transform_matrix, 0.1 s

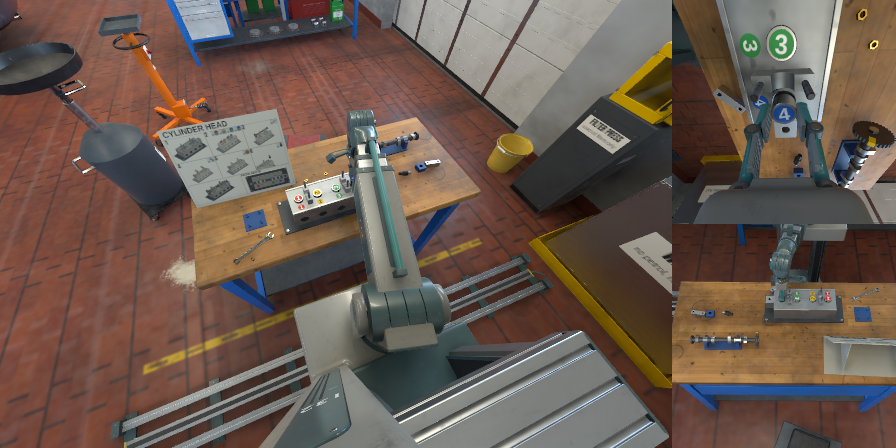R 541 -116 130, 0 0 -100, 100 1 0, 32. Base. Head -20 60. Camera 18 147 777, 47 -17 -87, -34 -94 0
matrix: -0.008 1.000 -0.003 0.541 1.000 0.008 0.003 -0.116 0.003 -0.003 -1.000 0.130; gripper: 0.032
base: 0.000 0.000 0.000
head: -0.348 1.046

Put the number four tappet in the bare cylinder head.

matrix: -0.008 1.000 -0.002 0.541 1.000 0.008 0.002 -0.116 0.002 -0.002 -1.000 0.125; gripper: 0.023
